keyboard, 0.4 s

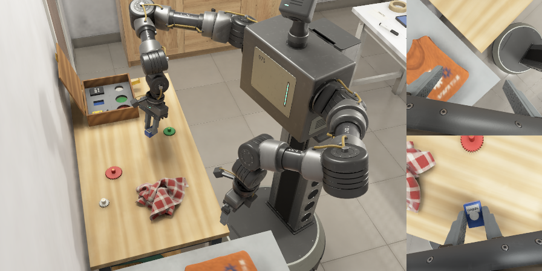R -196 1179 1216, -17 97 -18, -73 0 68, 29. L 108 1112 793, -11 99 10, 67 0 74, 110. Base. Camera 2111, 0 71 71, 100 -1 0

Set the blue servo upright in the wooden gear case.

R> x29 L> d1 B 0 0 -7.9
